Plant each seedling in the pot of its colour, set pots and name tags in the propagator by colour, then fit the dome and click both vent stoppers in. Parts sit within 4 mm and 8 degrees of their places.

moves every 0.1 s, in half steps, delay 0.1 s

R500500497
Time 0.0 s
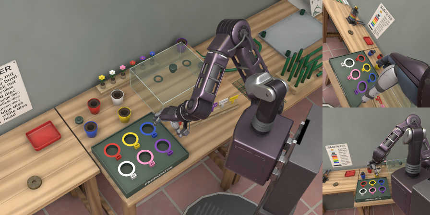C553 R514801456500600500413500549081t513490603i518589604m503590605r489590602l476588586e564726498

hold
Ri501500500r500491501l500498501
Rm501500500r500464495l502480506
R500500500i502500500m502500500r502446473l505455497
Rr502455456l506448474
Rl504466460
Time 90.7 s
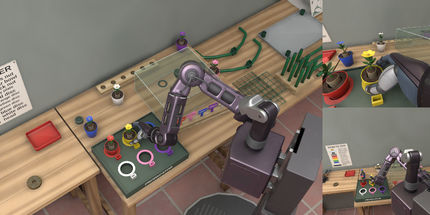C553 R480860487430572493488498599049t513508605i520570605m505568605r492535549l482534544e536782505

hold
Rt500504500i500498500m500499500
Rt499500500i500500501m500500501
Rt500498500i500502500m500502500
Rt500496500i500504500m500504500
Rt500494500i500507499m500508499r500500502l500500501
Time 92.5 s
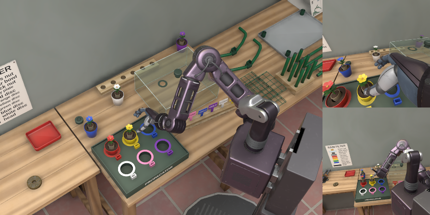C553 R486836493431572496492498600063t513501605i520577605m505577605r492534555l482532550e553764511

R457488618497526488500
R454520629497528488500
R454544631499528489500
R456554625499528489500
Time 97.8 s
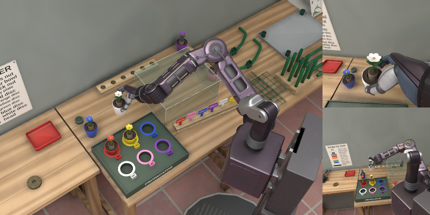C553 R470827497448582476457498590050t513506605i520569605m506568606r492534549l482534544e556771523

R520500346498426499500i499495500r500501499
R519512348498426499500e479506484
R517532354498430499500e466516482
R517554364500436500500e453532479
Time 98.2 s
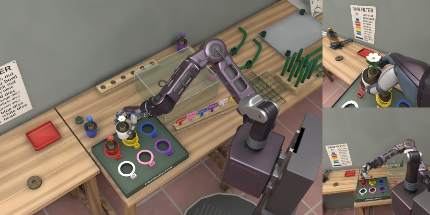C553 R475828469464582455421499561050t513506605i520569606m506568606r492535548l482534544e553771520

R512582396498450499500e446556488
R507600432497468500500e447574497
R503594467497484500500
R504572485
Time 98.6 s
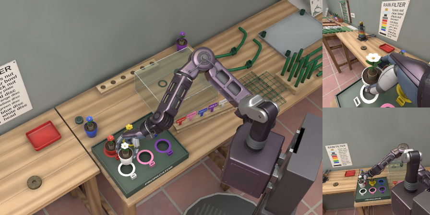C553 R477845454476582448408499540050t513506605i520569606m505568606r492535548l482534544e544783519

R502538494
R501516498
hold
hold
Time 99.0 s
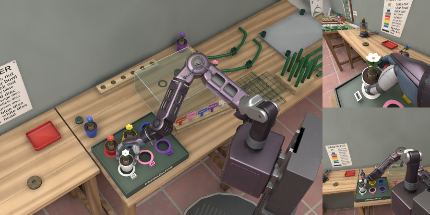C553 R477850454477582447408499539050t513506605i520569606m505568606r492535548l482534544e542787519

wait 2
R500512497499500502500
R498526499496500502500
R498538499496500502500
R500536500
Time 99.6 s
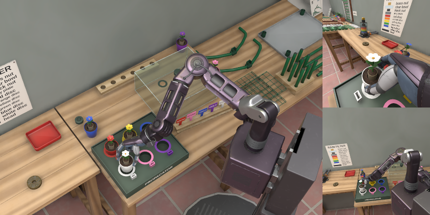C553 R477853454476581446408499539050t513506605i520569606m505568606r492535548l482534544e541792521

R501530498
R501522498
hold
hold
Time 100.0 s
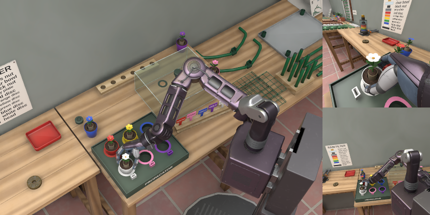C553 R477859454476580445408499539050t513506605i520569606m505568606r492535548l482534544e540797521

hold
R502500497t501506500i500497500m500498500
Rt500502500i500499500m500499500
Rt500499500i500501500m500501500
Rt500497500i500503500m500503500
Rt500495500i500505500m500505500
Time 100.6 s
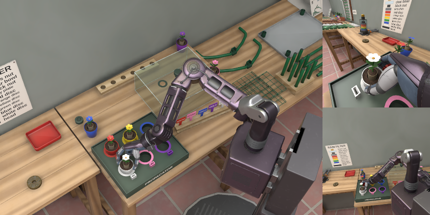C553 R477859454476580445408499539053t513505605i520571606m506569606r492535548l482534544e540797521

Rt500494500i500507500m500509500r500499503l500499502
Rt500497500i500505500m500507500r500499504l501498503
Rt500501500r500499503l500499504
R500496500t500502500
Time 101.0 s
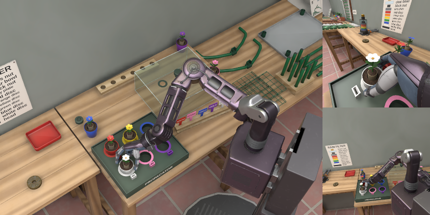C553 R477859454476580445408499539064t513500605i520577606m506577606r492534552l482533547e540797521

R504480511r500500502l500500502
R510460523e525460514
R515430529l500500501e539436518
R511412531r500500502l500500501e547420511
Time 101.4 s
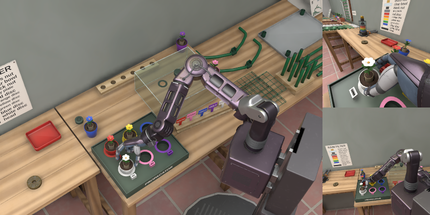C553 R478852457476580445408499539063t513501605i520577606m506578606r492534553l482533549e544791524

R492404539500504497500
R466416550499508494500
R435444574497512490500r500500501
R413472597497516488500e499488492
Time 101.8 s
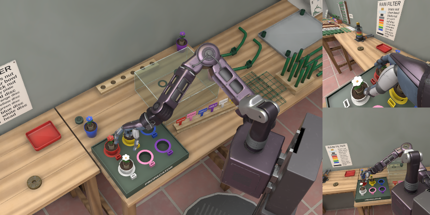C553 R473837467476581446410502543063t513501605i520577606m506578606r492534555l482533550e551777523

R399492614495520486500e482526501
R398502619497520485500e466556504
R397506620497520485500
R402512614497520485500
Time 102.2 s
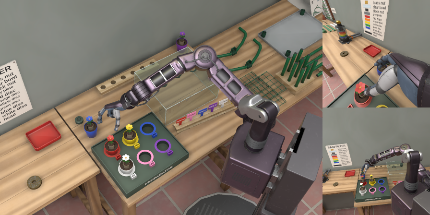C553 R453836490477581447417512554063t513501605i520577606m506578606r492534555l482533550e546785523

R417530595495516486500
R439546569497512490500
R466556537499508494500
R486554515
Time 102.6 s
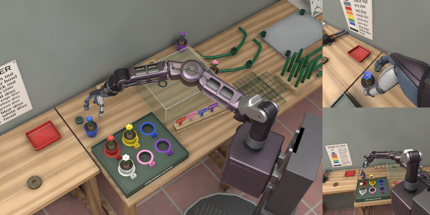C553 R440843505478582446423519560063t513501605i520577606m506578606r492534555l482533550e536800517

R498538499
hold
R502504497
hold
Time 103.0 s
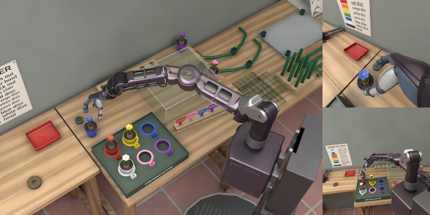C553 R440848505478582447423519561063t513501605i520577606m506578606r492534555l482533550e536802517

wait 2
R499516494
R497536488
R493554479499500502500
R491560473
